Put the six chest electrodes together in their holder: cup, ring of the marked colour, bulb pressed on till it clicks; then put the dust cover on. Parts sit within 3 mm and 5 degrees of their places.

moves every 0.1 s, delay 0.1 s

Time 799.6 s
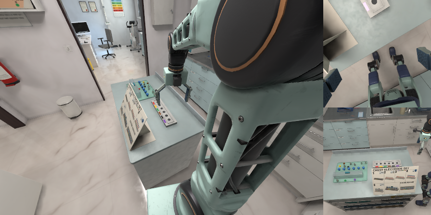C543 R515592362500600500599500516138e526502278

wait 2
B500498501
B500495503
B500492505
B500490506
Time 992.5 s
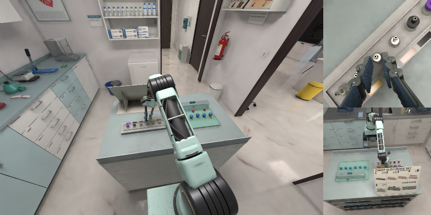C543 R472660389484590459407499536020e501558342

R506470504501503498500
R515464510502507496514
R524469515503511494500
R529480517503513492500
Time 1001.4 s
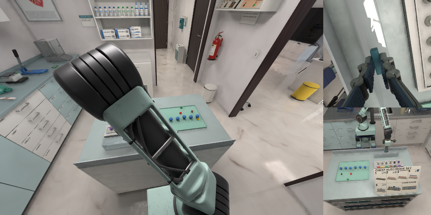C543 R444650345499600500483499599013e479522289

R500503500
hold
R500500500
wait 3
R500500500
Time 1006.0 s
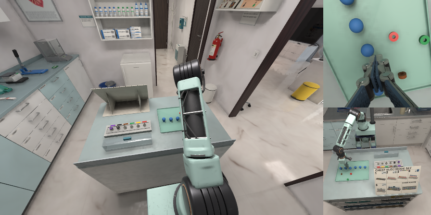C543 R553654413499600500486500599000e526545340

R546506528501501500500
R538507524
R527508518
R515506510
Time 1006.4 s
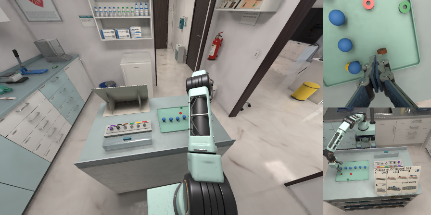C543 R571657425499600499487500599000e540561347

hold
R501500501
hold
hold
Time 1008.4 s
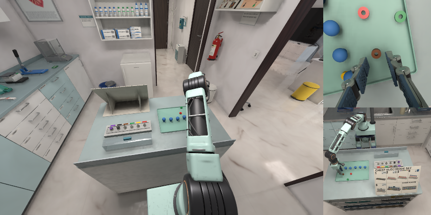C543 R565659426499600501487499599037e536562348

hold
R500513499
R500525499
R501528499
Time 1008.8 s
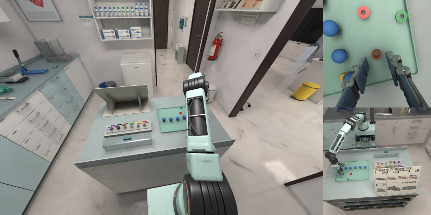C543 R565663426499600500487500599037e537563348

R501522500
R500512500
hold
R500500500
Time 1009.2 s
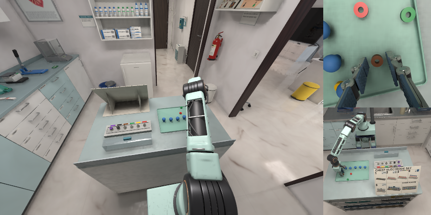C543 R565670426499600500487500599037e537568350

R500500500500500500479
hold
hold
hold
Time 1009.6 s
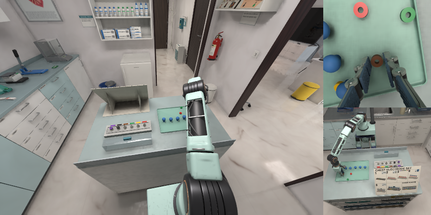C543 R565670426499600500487500599021e537568350

hold
hold
R500500500500500500494
hold
hold
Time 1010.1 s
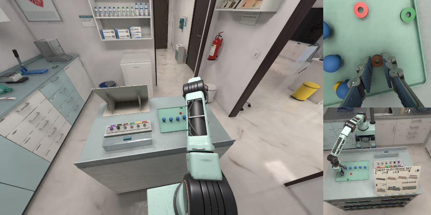C543 R565670426499600500487499599021e537568350

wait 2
R497492499
R491484497
R476482491
R461487486
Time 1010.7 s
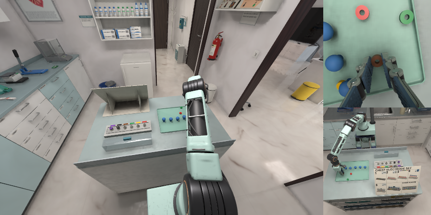C543 R564667425499600501487499599020e536564349

R452490484
R449491483e464475486
R450491482e465478485
R449492482499499500500
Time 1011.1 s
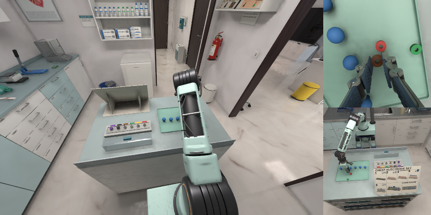C543 R545662419499600501487499599020e523552344

R451492482
R450493482
R449492482500500500500
R450492483e472488482
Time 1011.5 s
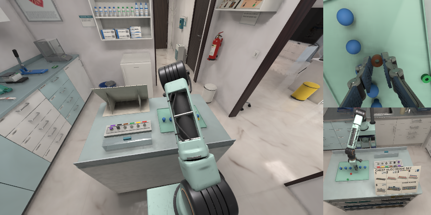C543 R523659411499600501486499599020e510543337

R450492483e472490482
R449492482499499500500
R449492482
R450493482
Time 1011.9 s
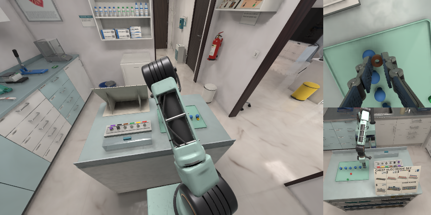C543 R501655403500600501486499599020e498538328

R450492483
R450492483e478497482
R449493483e477498482
R449493483500499500500e479499483
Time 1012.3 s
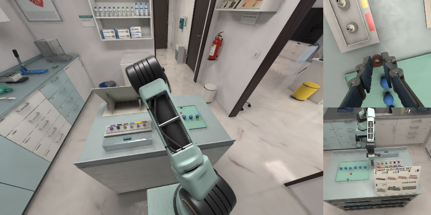C543 R479652395500600501485499599020e489535321

R450492483e481500484
R450492482e481502484
R450493482e482504485
R450494482e482506487
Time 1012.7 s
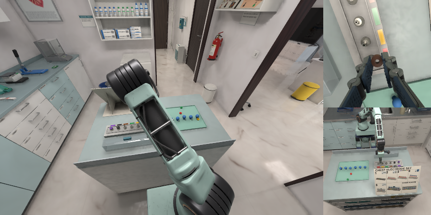C543 R457648387500600501484499599020e480536314

R450495483e482508488
R452496483500499501500e483509489
R463501488e487509493
R477504492
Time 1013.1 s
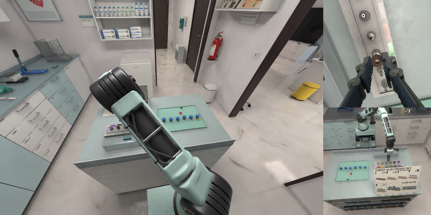C543 R435646379500600501484499599020e472539308

R489504497
hold
hold
hold
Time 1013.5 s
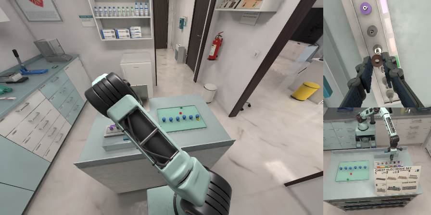C543 R429647377499600501484499599020e469541307

R500509501
R500518501
R500520501
R500515501
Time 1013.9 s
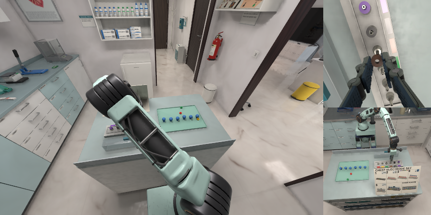C543 R429651377499600500484499599020e469543309

R500510500
R500508500
R500509500
R500511500
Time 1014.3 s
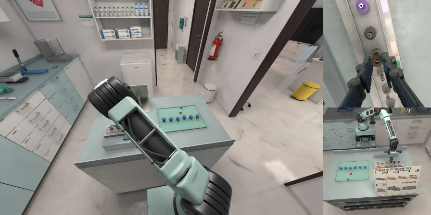C543 R429656377499600501484499599020e468546310

R500510500
R500508500
R500506500
R500504500
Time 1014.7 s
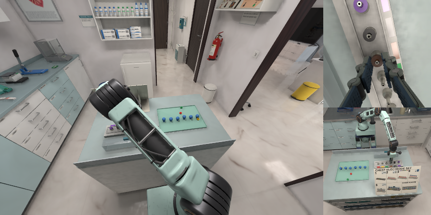C543 R429660377499600501484499599020e467548311

hold
hold
hold
R500500500500500500514
R500500500500500500512
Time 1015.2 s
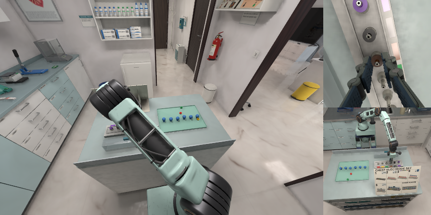C543 R429661377499600501484499599020e467548311

hold
hold
R500493500
R500481500
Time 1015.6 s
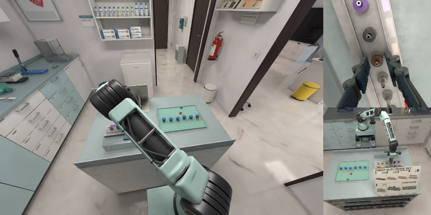C543 R429661377499600501484499599033e467548311

R507470503500502500500
R518465508500504500500
R530472515500508501504e514483499
R540486521501514501500
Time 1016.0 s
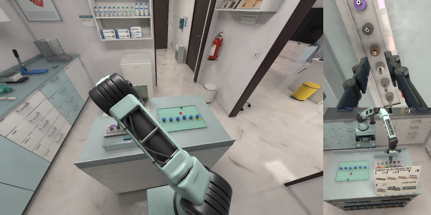C543 R432650379499600501486499599033e471542310

R545498523501517500500
R544503523500518500500
R545504523500519500500
R545505523501519500500
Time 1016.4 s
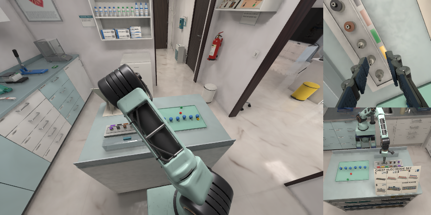C543 R451647389498600502510498599037e477538313

R545504523501519500500e510503513
R545504523501519500500e510505514
R544504522501519500500e512505515
R545504523501519501500e513506516
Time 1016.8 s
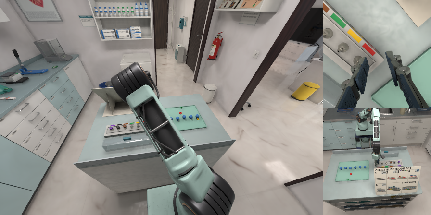C543 R470649399499600503538497593037e482540319

R544504523501518501500
R544505523501519500500
R544505522502519501500
R544504522502518501500
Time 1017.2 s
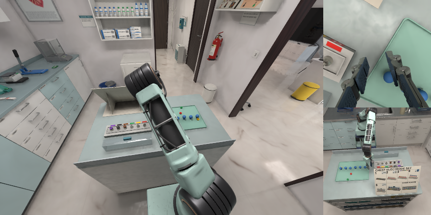C543 R489651409499600505563497578037e488543327

R545504523501519501500
R544504523501519501500
R544505522501519501500e519517518
R545504522501519501500e520519518
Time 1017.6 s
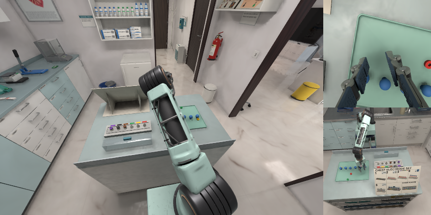C543 R509653419499600506582498557037e497548335

R545505523501519501500e524520518
R545505524502518501500e527520518
R545505523502517501500e528522517
R546505523501515502500
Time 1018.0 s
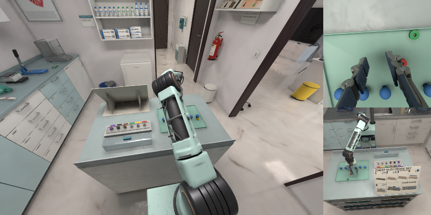C543 R528655429499600508595499531037e507557343

R541507521501511501500
R531509516
R517507509501502500500
R507503504
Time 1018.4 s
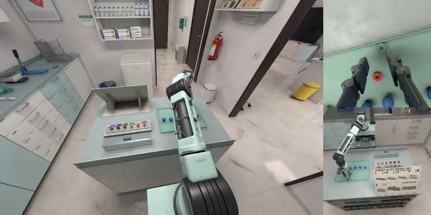C543 R545658437499600508599500516037e521569350

R501500501501500500500
R499500500
hold
hold
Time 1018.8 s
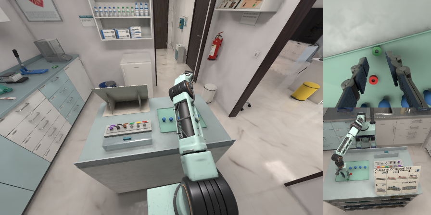C543 R547659439499600509599500515037e523570350

R500512501
R500524502
R501528502
R500522503
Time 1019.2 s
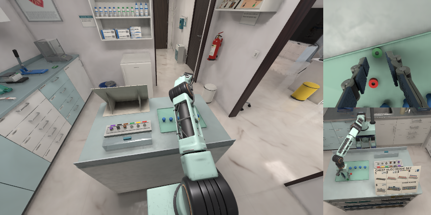C543 R547664439499600509599500515037e524573351

R500512501
hold
hold
R499500500500500500479
